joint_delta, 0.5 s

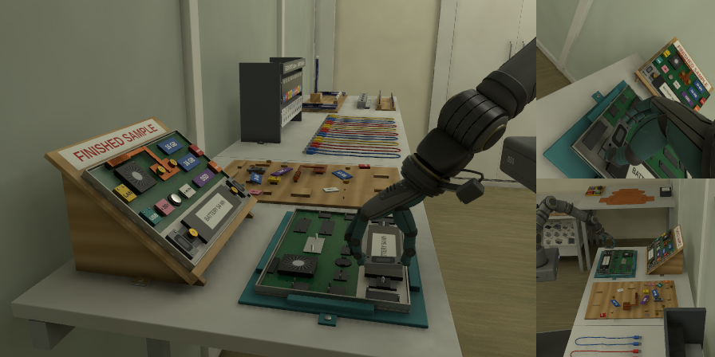R joints -69 58 -38 84 4 28 58, 499 309 830, -6 -2 -100, 98 -18 -6, 46, tips 13 9 104, 18 68 105, 3 68 105. Torso joints 557. Base. Camera 622 885 1124, 6 -95 -30, -100 -6 -1

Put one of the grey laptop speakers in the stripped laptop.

R463563476479503467563485t501523497i499485498m500491498 B500500500
